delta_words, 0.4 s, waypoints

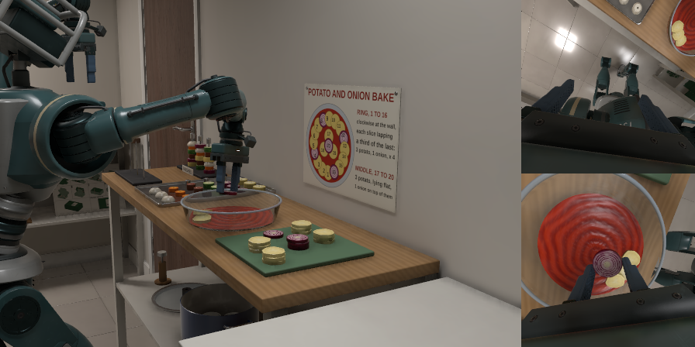R -92 329 1482, -9 98 -17, -60 -19 -78, 47. L -503 31 1565, 0 100 0, 71 0 -70, 110. Base. Camera 420, 0 19 98, 100 0 0

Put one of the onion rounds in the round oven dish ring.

R left 50 up 2 away 74 tipnear 3 cw 3 tipleft 1 close 2 L down 1 tipaway 0 B500500500
